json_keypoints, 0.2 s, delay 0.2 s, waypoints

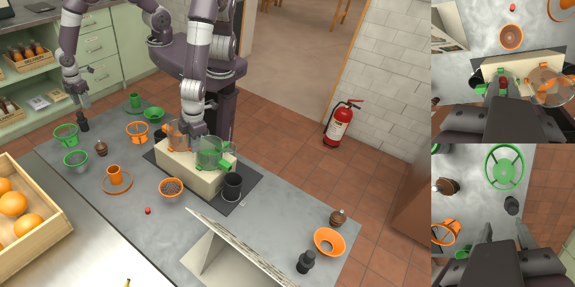R 459 -273 160, -1 0 -100, 30 -95 -1, 52. L 363 347 249, 1 1 -100, -27 -96 -1, 19. Base. Camera 835 842 903, -56 -47 -68, -67 74 4
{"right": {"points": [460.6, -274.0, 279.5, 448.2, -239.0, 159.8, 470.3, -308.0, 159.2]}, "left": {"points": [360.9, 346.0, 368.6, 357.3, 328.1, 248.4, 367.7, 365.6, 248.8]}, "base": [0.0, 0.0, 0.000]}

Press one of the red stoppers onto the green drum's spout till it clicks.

{"right": {"points": [460.7, -274.0, 279.8, 448.9, -239.0, 160.1, 470.4, -308.2, 159.6]}, "left": {"points": [258.6, 351.6, 367.4, 258.4, 342.6, 247.3, 259.9, 362.5, 247.5]}, "base": [0.7, -1.0, 0.000]}
